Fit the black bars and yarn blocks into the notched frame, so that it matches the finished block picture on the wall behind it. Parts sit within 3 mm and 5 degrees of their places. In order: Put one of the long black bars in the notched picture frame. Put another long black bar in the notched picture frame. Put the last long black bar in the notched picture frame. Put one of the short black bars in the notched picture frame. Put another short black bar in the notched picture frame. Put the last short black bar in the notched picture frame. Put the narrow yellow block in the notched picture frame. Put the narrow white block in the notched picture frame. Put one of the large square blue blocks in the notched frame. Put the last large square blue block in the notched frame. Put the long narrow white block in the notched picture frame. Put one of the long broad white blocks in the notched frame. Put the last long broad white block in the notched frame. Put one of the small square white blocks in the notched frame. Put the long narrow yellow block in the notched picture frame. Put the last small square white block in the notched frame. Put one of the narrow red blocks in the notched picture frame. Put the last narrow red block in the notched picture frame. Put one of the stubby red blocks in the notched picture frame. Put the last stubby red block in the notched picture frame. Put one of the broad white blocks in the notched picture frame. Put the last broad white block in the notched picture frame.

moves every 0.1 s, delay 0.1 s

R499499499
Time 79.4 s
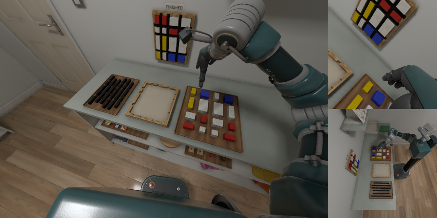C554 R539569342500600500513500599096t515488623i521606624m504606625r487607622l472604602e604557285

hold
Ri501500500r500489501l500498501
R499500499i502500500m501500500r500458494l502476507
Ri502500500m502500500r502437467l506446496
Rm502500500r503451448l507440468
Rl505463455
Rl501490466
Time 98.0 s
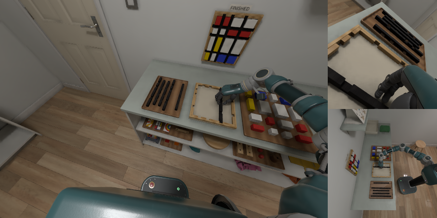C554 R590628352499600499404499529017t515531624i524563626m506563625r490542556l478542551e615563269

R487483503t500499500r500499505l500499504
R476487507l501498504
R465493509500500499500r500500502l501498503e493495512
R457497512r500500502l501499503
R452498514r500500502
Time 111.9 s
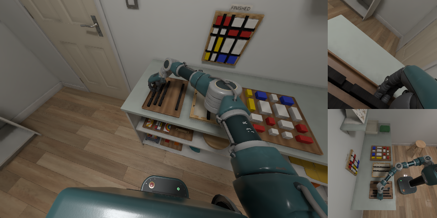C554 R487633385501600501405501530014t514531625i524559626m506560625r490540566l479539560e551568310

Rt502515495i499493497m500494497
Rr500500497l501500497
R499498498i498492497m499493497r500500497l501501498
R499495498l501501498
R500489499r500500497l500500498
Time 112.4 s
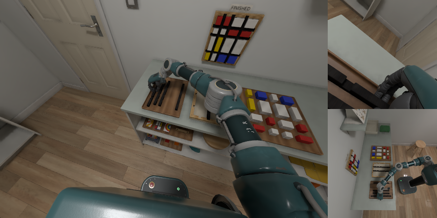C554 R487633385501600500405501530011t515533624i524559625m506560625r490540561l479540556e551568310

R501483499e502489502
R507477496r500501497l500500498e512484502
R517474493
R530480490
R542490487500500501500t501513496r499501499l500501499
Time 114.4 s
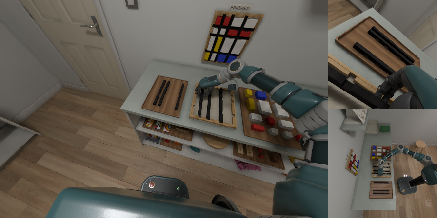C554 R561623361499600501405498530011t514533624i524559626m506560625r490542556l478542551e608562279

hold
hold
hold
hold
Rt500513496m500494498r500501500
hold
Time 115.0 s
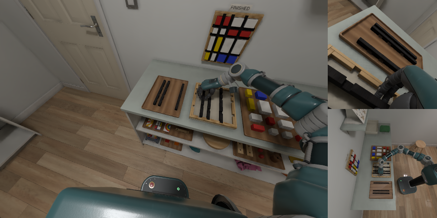C554 R562626361499600501405499530011t514533624i524559626m506560625r490542556l478542551e609563279

R498499500
hold
hold
hold
R498499498501503500500
R497500498501507501500
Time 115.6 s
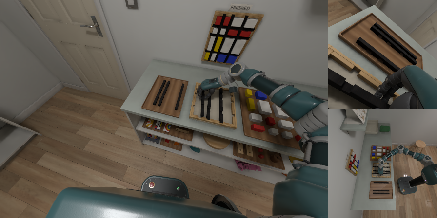C554 R562625361499600501405499530011t513533624i523559626m506560625r490543556l478542551e608563279

R498501498
R499502499500502500500
R499504499
R499505499
R499504499
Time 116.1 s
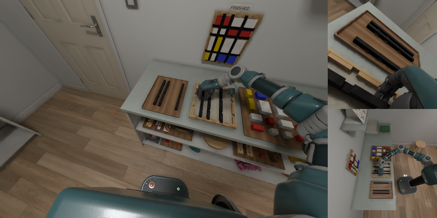C554 R562627361498600502407498536011t513533624i523559626m506560625r490543556l478542551e610563277

R499503499
R499502499t502513496m500492496
hold
hold
hold
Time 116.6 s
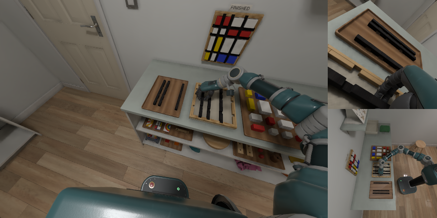C554 R562628361498600502407498536011t514533624i524559626m507560625r490543556l478542551e609564277

R498500500e498499503
R498501500e498498503
R499502500
R500503499
R499503499
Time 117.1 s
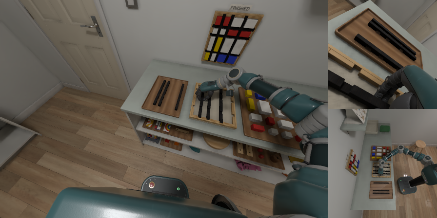C554 R562630361498600502407498536011t514533624i524559626m507560625r490543556l478542551e609564278

hold
R499500499
Rt503513496m499493497
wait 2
R499496499
R499493499
R499491499
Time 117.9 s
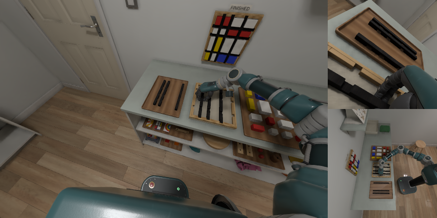C554 R562629361498600502407498536011t514533624i524559626m506560625r490543556l478542551e609564278

R499491499
R499491499
R499492499
hold
R499499499
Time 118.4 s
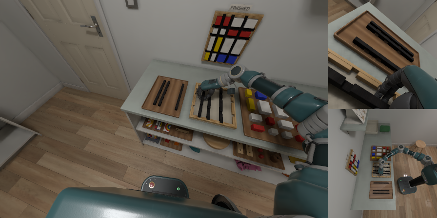C554 R562626361498600502407498536011t514533624i524559626m506560625r490543556l478542551e610562277

hold
hold
hold
R498500499499498500500
R498500499498496501500
R498501499
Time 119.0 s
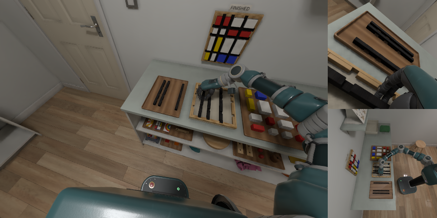C554 R562626361498600501407498535011t514533624i524559626m506560625r490543556l478542551e609562278

R499502499
R499503499500500499500
R499504499
R499504499
R499504499
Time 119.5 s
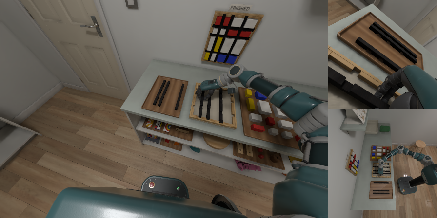C554 R562627361498600500406498533011t514533624i524559626m506560625r490543556l478542551e608563279

R499502499
hold
hold
R499501499
R499503499
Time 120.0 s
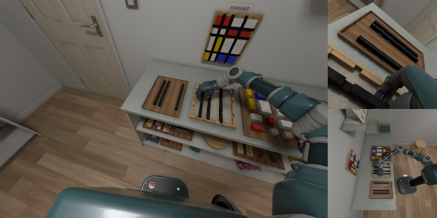C554 R562629361498600500406498533011t514533624i524559626m506560625r490543556l478542551e608564279

R499503499
R499503499
hold
hold
hold
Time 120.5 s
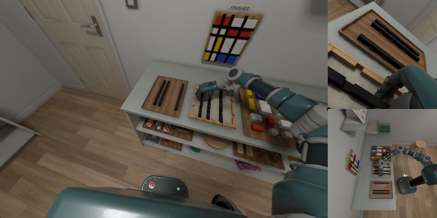C554 R562631361498600500406498533011t514533624i524559626m506560625r490543556l478542551e608565279

Rt501507499i500496499m500497499
Rt499500500i500499500m500499500
R500499499t500499500i500501500m500501500
Rt500499500i499502500m500502500
R500498499t500498500i500502500m500502500
R499495499i500502500m500502500
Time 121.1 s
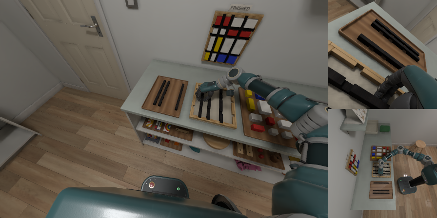C554 R562631361498600500406498533016t514531624i523561626m506562625r490543556l478542551e608565279

R499490499t500499500
R498486499i500502500r500499502l500499501
R495483500t501500500r500500504l501498505e500491502
R491482502r500499504l500499503e498491504
R480484506r500499503l501498503e492493512
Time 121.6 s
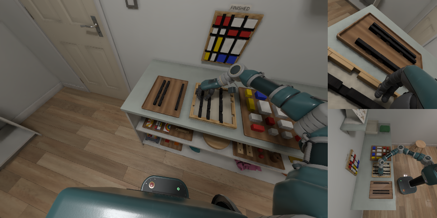C554 R561625361498600500406498533019t514530624i524563626m506563625r490542558l478541553e608562279

R468489510500499499500i500500499r500497504l501498503e486497516
R458494514r500498504e479499523
R454498515500499499500m500501500e475499525
R456500514501499499500r500500502l500500502e475499524
R460501512501498499500r500500502
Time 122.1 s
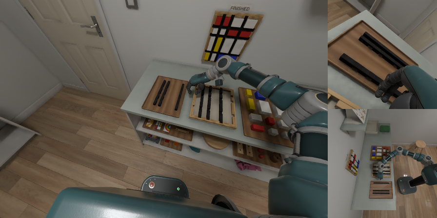C554 R545621367499600499405500532019t515530624i524563625m506563625r490540564l479538557e601560288

R467504510
R474509507l500501501
R484513504
R492513502501500499500
R497509500
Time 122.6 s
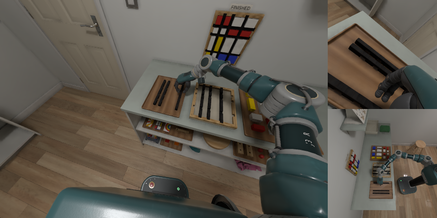C554 R530624373500600500405500530019t515530624i524564625m506564625r490540566l478539560e591562296

hold
R499499499500500500500
hold
R499500499
R500507499
R500514498
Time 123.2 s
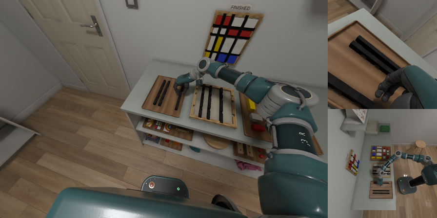C554 R529626373501600500405501530019t515530624i524564625m506564625r490540566l478539560e590563297

R499515498
R499511499
hold
hold
hold
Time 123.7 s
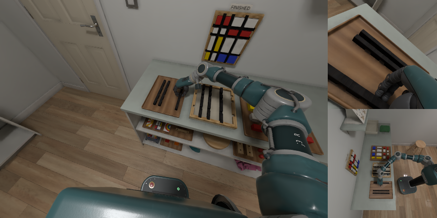C554 R529632373501600500405501530019t515530624i524564625m506564625r490540566l478539560e589566297

R499500499t500505500i500496500m500495500
hold
Rt500505500i500496500m500495500
Rt500502499i499500500m500499499
Rt501507497i499498499m500497498r500501499l500500499
Rt501513496i499496498m499495497r500500497l501500497
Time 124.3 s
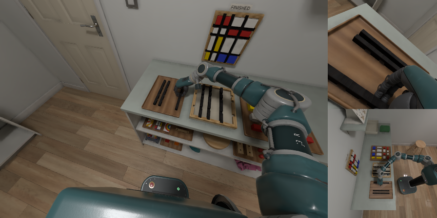C554 R529632373501600500405501530014t515532625i524561625m507561626r490540566l478539560e589566297

Rt501515495i499494498m499493497
Rr500500497l501501497
R499498499t501513496i499493498r500500497e498497502
R499495499r500500497l500500498
R499489499r500500497l500500498
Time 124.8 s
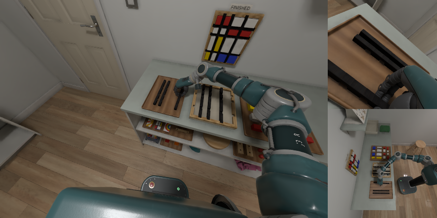C554 R529632373501600500405501530011t515534624i523561625m506560625r490540562l479540556e589566297

R500481499500501500500
R507475500500507500500r500501497l500501498
R519474500500516500500
R530480500501523500500e526481482
R535490501501528500500r499501499l500501498e525483481
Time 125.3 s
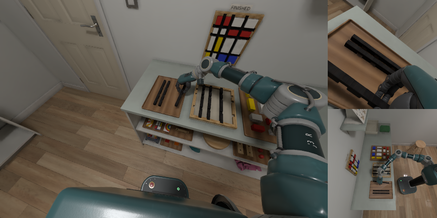C554 R533623373501600500409501541011t515534624i523561625m506560625r490541558l479541553e594560294

R537497501500530500500e522484481
R537499501500530500500
R537499501501530500500t500513496r500501499
R537500501501531500500
R537499501501531500500
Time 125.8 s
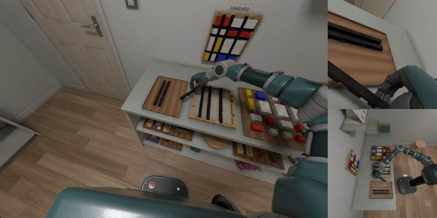C554 R553621374501600501442500582011t515534624i523561625m506560625r490542557l478542551e605552284

R537499501500531500500e508488489
R537499501500531501500
R536499501501531500500
R536500501501530500500
R534502501500528500500
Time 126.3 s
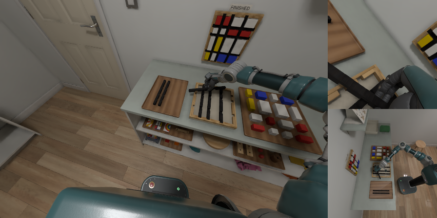C554 R575621375501600501501499600011t514534624i523561625m506560625r490542556l478542551e610546278

R527505500500522500500
R517509500500515500500
R508509499500508500500
R502505499500503499500
hold
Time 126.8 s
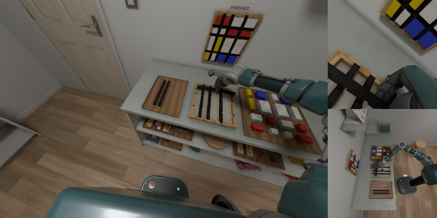C554 R586624375500600501530499595011t514534624i523561625m506560625r490542556l478542551e610549278

hold
R497503499501499501500
R497506500
R498507499e498502503
R498505500500499500500e498499502
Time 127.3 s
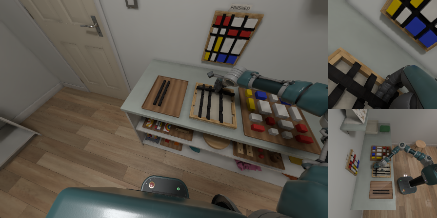C554 R586626375500600502529498596011t514534624i523561625m506560625r490542556l478542551e610550278

R498504499
R499504499500500500500
hold
hold
hold
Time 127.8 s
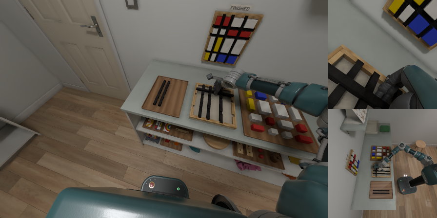C554 R586629375500600502529498596011t514534624i523561625m506560625r490542556l478542551e609550279

R499501499
R499503499
R499504499
R499503499
hold
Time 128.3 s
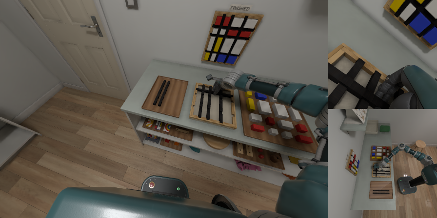C554 R586631375500600502529498596011t514534624i523561625m506560625r490542556l478542551e609551279

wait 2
Rt500506498i500497499m500497499
Rt500501500i500499500m500499500
Rt500499500i500501500m500501500
Rt500499500i500502500m500502500
R499497499t500499500i500502500
R499495499
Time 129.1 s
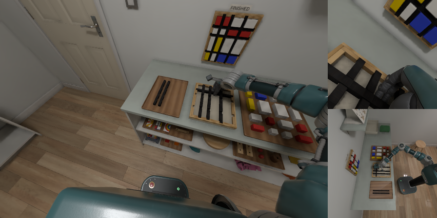C554 R586631375500600502529498596016t514532624i523562625m506562625r490542556l478542551e609551279

R499491499
R498487499i500499500
R494482499500498500500t500499500i500499500m500501500r500500503l500498504
R487480500500494500500i500501500r500499504l500499503
R474483502500488500500t501499500r500498507l501498506
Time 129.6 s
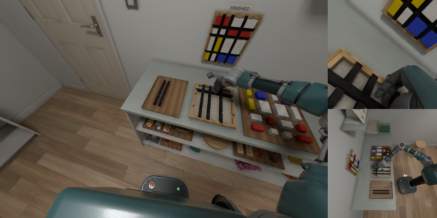C554 R584624375500600502527498596017t514531624i523562625m506563625r490542558l478540553e610548278

R460490503500481499500t501499500e491494511
R449496503500476499500r500499505l500500503e488495514
R445498503500473500500r500500502l500500502
R443499503499472500500r500500502
R443500504499472500500
